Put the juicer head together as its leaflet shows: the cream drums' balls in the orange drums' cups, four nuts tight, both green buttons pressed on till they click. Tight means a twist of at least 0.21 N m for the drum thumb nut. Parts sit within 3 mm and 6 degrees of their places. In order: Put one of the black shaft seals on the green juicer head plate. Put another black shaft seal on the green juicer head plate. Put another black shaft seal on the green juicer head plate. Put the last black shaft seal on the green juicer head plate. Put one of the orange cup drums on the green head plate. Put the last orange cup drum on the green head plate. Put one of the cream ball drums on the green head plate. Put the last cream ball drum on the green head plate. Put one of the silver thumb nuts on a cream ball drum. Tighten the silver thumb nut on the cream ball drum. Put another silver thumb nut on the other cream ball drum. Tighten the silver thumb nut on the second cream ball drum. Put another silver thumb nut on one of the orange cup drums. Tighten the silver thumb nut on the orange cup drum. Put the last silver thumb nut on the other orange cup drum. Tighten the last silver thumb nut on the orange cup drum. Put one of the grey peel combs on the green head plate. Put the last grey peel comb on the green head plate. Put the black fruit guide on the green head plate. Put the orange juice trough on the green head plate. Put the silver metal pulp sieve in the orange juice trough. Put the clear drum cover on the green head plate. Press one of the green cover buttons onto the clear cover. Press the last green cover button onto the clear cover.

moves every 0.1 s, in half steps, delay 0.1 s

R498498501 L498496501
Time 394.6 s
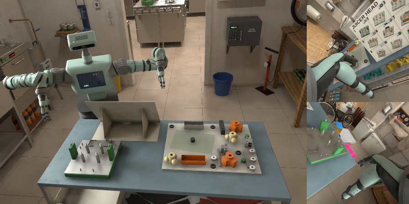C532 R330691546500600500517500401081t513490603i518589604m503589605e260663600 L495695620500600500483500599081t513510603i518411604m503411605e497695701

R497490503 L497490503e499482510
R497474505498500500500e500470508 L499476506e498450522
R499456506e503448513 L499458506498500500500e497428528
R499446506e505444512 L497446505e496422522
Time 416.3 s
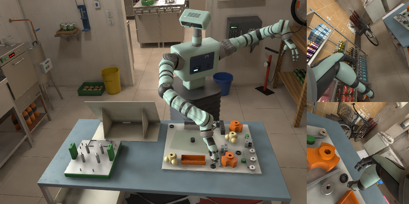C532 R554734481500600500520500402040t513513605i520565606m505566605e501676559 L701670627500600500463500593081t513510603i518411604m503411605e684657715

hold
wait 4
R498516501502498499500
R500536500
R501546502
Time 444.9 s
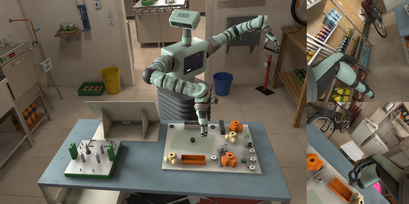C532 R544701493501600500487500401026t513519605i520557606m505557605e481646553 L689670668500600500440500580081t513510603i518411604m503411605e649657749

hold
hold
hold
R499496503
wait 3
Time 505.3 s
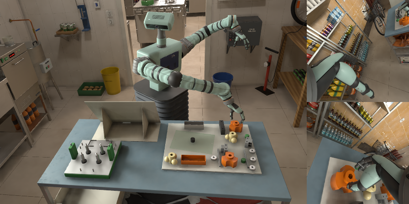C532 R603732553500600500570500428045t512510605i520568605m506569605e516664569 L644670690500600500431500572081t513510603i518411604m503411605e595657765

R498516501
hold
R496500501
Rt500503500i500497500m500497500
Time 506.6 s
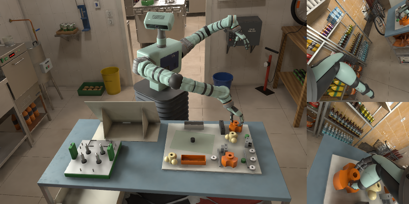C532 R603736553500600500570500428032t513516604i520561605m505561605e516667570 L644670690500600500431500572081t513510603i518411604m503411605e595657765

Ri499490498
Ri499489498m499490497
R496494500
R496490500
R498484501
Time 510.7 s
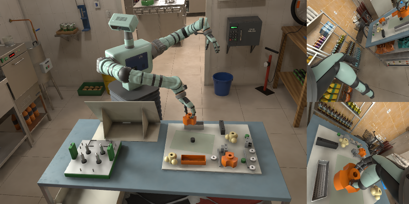C532 R534715551501600500561500421029t511519604i520560605m505560605e449654577 L591669682501600500440501580081t513510603i518411604m503411605e554657762

hold
hold
hold
hold
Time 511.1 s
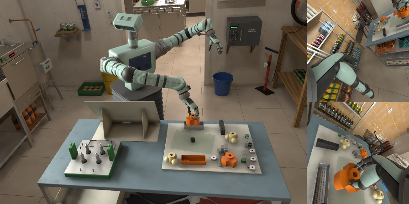C532 R537715551500600500561500421029t511519604i520560605m505560605e449653576 L594670682500600500440500580081t513510603i518411604m503411605e555657762

hold
hold
hold
E503500
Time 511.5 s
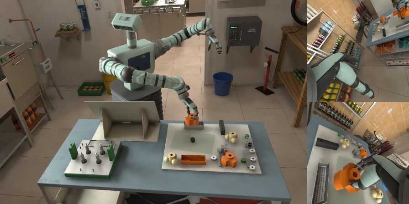C532 R537715551500600500561500421029t511519604i520560605m505560605e449653576 L594670682500600500440500580081t513510603i518411604m503411605e554657762

E521500
Rt503523493 E551500
E581500
E596500
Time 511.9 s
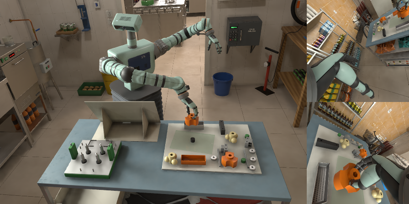C532 R536715551500600500561500421029t512519604i520560605m505560605e449653576 L593670682500600500440500580081t513510603i518411604m503411605e554657762

E592500
E567500
hold
hold
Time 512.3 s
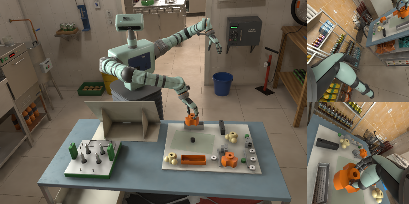C532 R537715551500600500561500421029t512519604i520560605m505560605e449653576 L594670682500600500440500580081t513510603i518411604m503411605e554657762

hold
hold
hold
hold
R496492500
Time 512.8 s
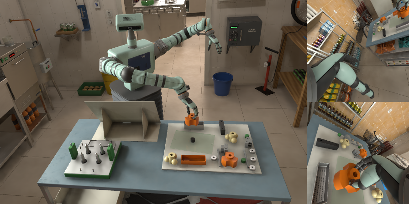C532 R537715551500600500561500421029t512519604i520560605m505560605e449653576 L594670682500600500440500580081t513510603i518411604m503411605e554657762

R488472498500502500500
R476452491500506500500
R455448478500512500500
R431452465500516500500
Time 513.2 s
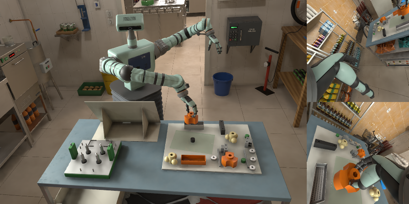C532 R535712550500600500560500420029t512519604i520560605m505560605e447650575 L594670682500600500440500580081t513510603i518411604m503411605e554657762

R414468457500518500500
R406480453500520500500
R404488450502520500500
R404492450502520500500
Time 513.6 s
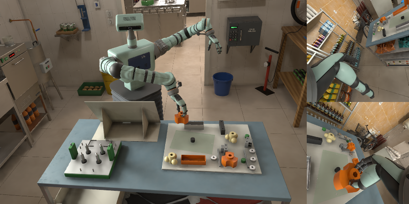C532 R518703541501600500548499412029t512519604i520560605m505560605e433642570 L594670682500600500440500580081t513510603i518411604m503411605e554657762

R404496450500522500500
R404496450500520502500
R404494452500520502500
R404494452500520500500
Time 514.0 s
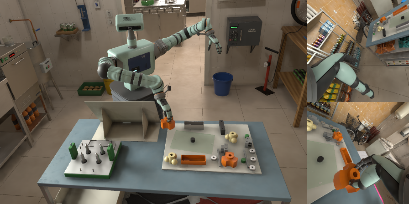C532 R498703530501600500535499406029t512519604i520560605m505560605e417640566 L594670682500600500440500580081t513510603i518411604m503411605e554657762

R404494452500520500500
R404494454500520500500
R402492456500520500500
R401494462500520502500
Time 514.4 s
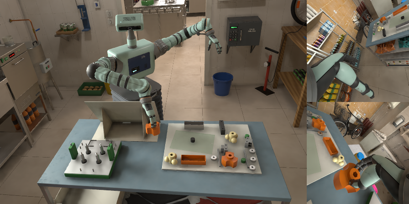C532 R480702520501600500522499402029t512519604i520560605m505560605e403639566 L594670682500600500440500580081t513510603i518411604m503411605e554657762

R399494468500520502500
R399492472500520500500
R397492476500520500500
R395494480500520500500
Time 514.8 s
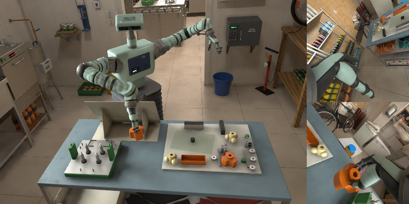C532 R455701511501600500505500400029t512519604i520560605m505560605e389639568 L594670682500600500440500580081t513510603i518411604m503411605e554657762

R394494486500520500500
R394494488500520500500
R396494488500520500500
R396494488500520502500
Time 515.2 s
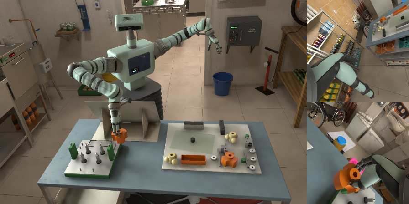C532 R435701507502600499491500400029t512519604i520560605m505560605e375639573 L593670682500600500440500580081t513510603i518411604m503411605e554657762

R396494488500520502500
R394494488500520500500
R396494488500520500500
R396496488500520500500
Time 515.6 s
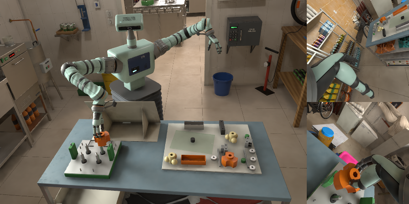C532 R410700504502600499474500403029t512519604i520560605m505560605e364640579 L593670682500600500440500580081t513510603i518411604m503411605e555657762

R402504490500518500500
R412514491500518502500
R430526493498516502500
R450534496498512500500
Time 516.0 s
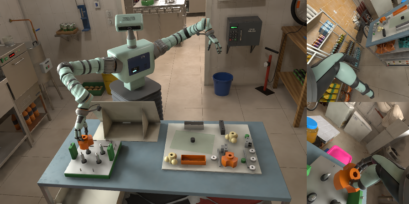C532 R388702501502600499461500408029t512519604i520560605m505560605e357641584 L593669682500600500440500580081t513510603i518411604m503411605e555657762

R472534499500508500500
R490526502
R496514502
R500506502
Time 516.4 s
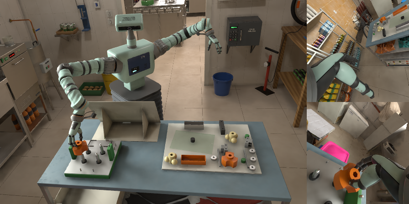C532 R381710500501600499455500411029t512519604i520560605m505560605e357643584 L593670681500600500440500580081t513510603i518411604m503411605e555657762

Rt504523493i498487496m500490497
hold
hold
hold
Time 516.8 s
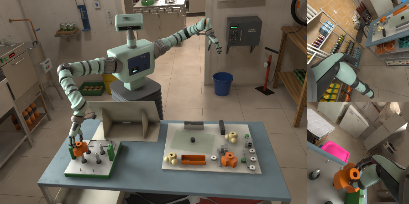C532 R381711500501600499455500411029t513519604i519560605m505559605e357643584 L593670682500600500440500580081t513510603i518411604m503411605e555657762

hold
R502496504
hold
hold
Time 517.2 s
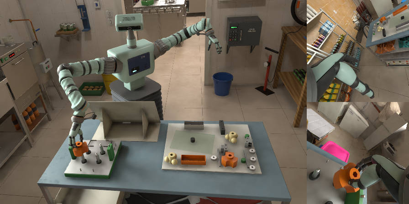C532 R381711500501600499455500411029t514519604i519561605m505559605e357643583 L593670682500600500440500580081t513510603i518411604m503411605e555657762

Rt501523493
hold
hold
hold
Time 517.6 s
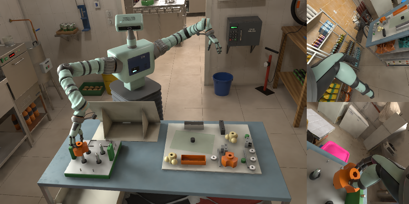C532 R381711500501600499455500411029t513519604i519560605m505559605e357643584 L593670682500600500440500580081t513510603i518411604m503411605e555657762

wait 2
R498498502
R496502502500498500500
R496506502502496500500
R496506502
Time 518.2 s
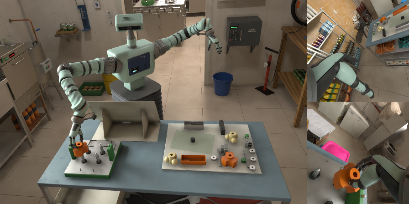C532 R381712500501600499456500410029t513519604i519560605m505559605e357643583 L593670682500600500440500580081t513510603i518411604m503411605e555657762

R498506502
R500506502t500523493i499487497
R500506504
R498508504
